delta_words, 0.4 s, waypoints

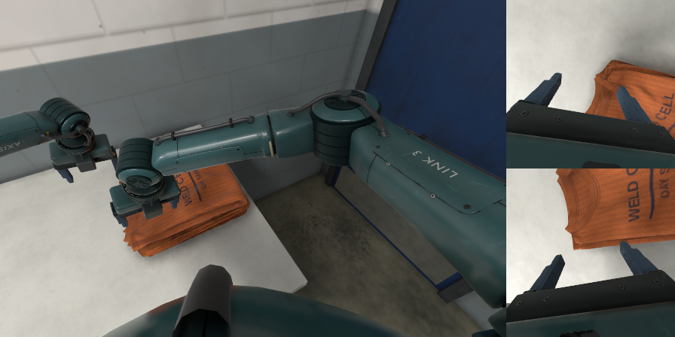R -232 448 301, -29 94 20, 83 14 54, 96. L -421 453 429, -29 94 20, 85 15 51, 95. Base. Head -9 46. Camera 1435, 0 72 70, 100 0 0

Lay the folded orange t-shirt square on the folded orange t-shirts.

R right 75 up 39 away 10 tipnear 1 ccw 1 tipright 5 open 6 L left 13 up 37 near 40 tipnear 2 cw 2 tipright 4 open 4 B500500500 E500501
